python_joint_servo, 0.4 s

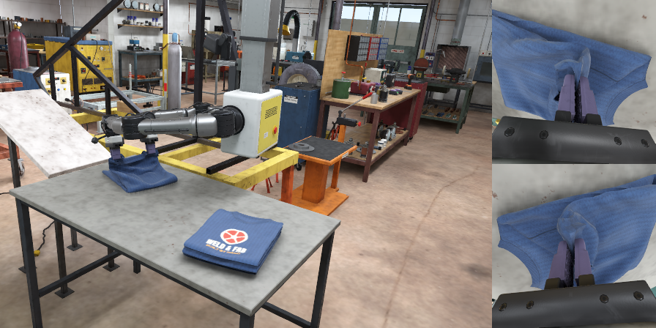R joints 77 6 -84 69 91 -90 -2, 543 49 115, -23 11 -97, -87 41 26, 7. L joints 83 26 -93 62 90 -96 -79, 625 223 114, -23 11 -97, 88 -41 -25, 4. Torso joints 320. Base. Camera -681 1681 762, 36 -87 -32, -91 -40 7
right.servo_j([1.338, 0.110, -1.475, 1.212, 1.589, -1.564, -0.041])
right.gripper.move(0.007)
left.servo_j([1.444, 0.453, -1.627, 1.081, 1.571, -1.670, -1.372])
left.gripper.move(0.004)
torso.move(0.320)
base.move(0.000, 0.000, 0.000)

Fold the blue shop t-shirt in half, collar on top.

right.servo_j([1.276, 0.079, -1.481, 1.058, 1.567, -1.526, -0.172])
right.gripper.move(0.004)
left.servo_j([1.377, 0.322, -1.638, 0.829, 1.540, -1.644, -1.497])
left.gripper.move(0.002)
